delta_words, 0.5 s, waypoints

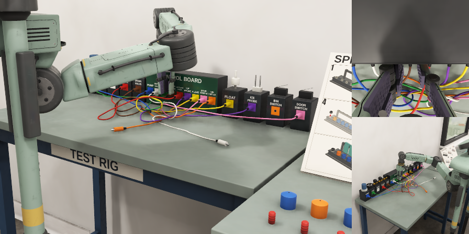R -27 318 1544, 4 100 6, 82 0 -57, 21. Base. Camera 394, 0 26 96, 100 -1 0

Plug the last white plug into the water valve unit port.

R right 30 up 45 near 93 cw 23
